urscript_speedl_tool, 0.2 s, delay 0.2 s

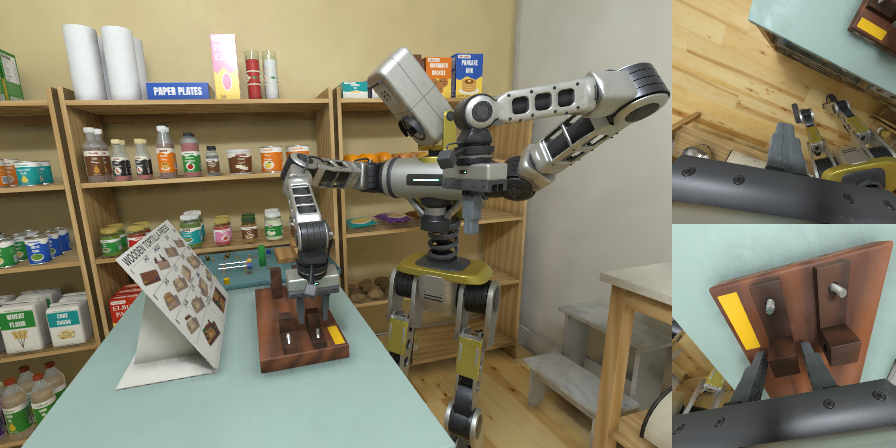R -70 368 749, -6 97 25, -97 0 -25, 44. L 251 151 648, 0 100 0, -43 0 90, 0. Base. Camera 439, -1 20 98, 100 4 0

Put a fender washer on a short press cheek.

speedl(in_tool([-0.077, 0.044, -0.115, 0.20, 0.08, 0.24]), a=5) # right
rq_move(154) # right
speedl(in_tool([0.000, 0.000, 0.000, 0.00, 0.00, 0.00]), a=5) # left
rq_move(255) # left
set_base([0.000, 0.000, 0.00])
